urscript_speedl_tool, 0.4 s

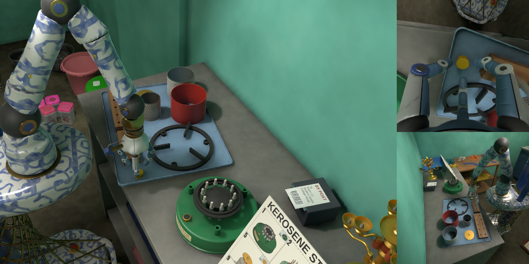R -163 1000 919, 0 100 -1, -8 1 100, 45, tips 0 -30 147, 27 15 146, -26 15 146. Base. Camera 1052, 3 68 74, 100 -4 0

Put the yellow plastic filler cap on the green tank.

speedl(in_tool([-0.006, 0.002, 0.035, -0.02, 0.00, -0.02]), a=5)
rq_move(186)
set_thumb([0.000, 0.009, -0.001])
set_index([-0.008, -0.005, -0.001])
set_middle([0.008, -0.004, -0.001])
set_base([0.000, 0.000, 0.000])
